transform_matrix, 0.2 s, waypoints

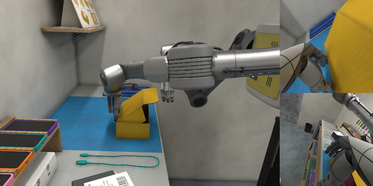R 447 -102 994, -11 20 -97, 28 94 16, 80, tips 11 3 134, 25 99 135, 7 99 135, -11 100 131. L 694 -66 916, 0 0 -100, -14 99 0, 54, tips 13 -16 134, 24 -86 136, 6 -86 135, -12 -86 132. Base. Camera 591 745 1316, 0 -94 -34, -100 -1 3
right matrix: -0.952 0.284 -0.110 0.447 0.258 0.945 0.202 -0.102 0.162 0.164 -0.973 0.994; gripper: 0.080; thumb: 0.011 0.003 0.134; index: 0.025 0.099 0.135; middle: 0.007 0.099 0.135; ring: -0.011 0.100 0.131
left matrix: -0.991 -0.136 0.000 0.694 -0.136 0.991 0.002 -0.066 0.000 0.002 -1.000 0.916; gripper: 0.054; thumb: 0.013 -0.016 0.134; index: 0.024 -0.086 0.136; middle: 0.006 -0.086 0.135; ring: -0.012 -0.086 0.132
base: 0.000 0.000 0.000

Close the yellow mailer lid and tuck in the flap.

right matrix: -0.951 0.285 -0.122 0.459 0.257 0.944 0.206 -0.102 0.174 0.164 -0.971 0.999; middle: 0.007 0.099 0.136
left ring: -0.011 -0.087 0.132
